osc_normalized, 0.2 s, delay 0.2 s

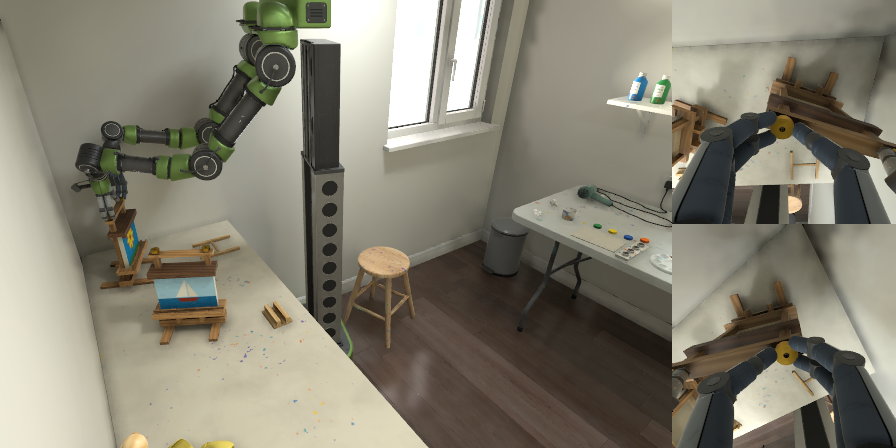R 661 -58 299, 0 0 -100, -23 -97 0, 14, tips 0 -16 144, 12 14 146, -12 16 146. L 670 87 300, 0 0 -100, 15 -99 0, 16, tips 0 17 145, 12 -17 147, -12 -15 145. Base. Camera 284 1533 955, -26 -84 -47, -96 28 1

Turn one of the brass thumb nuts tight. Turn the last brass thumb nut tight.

[0.000, 0.004, 0.001, 0.000, 0.000, 0.000, 0.73, 0.000, -0.164, 0.075, 0.000, 0.119, 0.045, 0.000, 0.146, 0.057, 0.000, 0.000, 0.000, 0.000, 0.000, 0.000, 0.70, 0.000, 0.075, 0.021, 0.000, -0.069, 0.018, 0.000, -0.055, 0.015, 0.000, 0.000, 0.000]
